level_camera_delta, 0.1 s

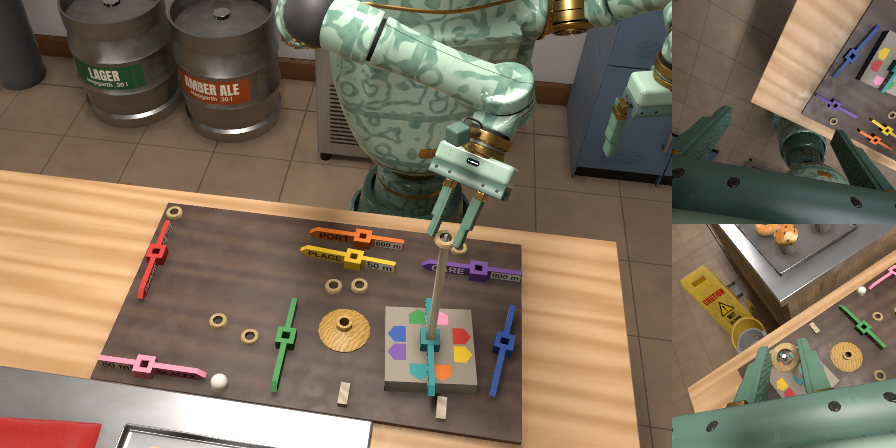R 152 786 701, -38 71 -59, -84 0 55, 30. L 462 737 833, 0 100 0, -100 0 -9, 110. Base. Camera 1890, 0 74 68, 100 1 0

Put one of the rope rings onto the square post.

R500521501500500500493 L500500500 B500500500
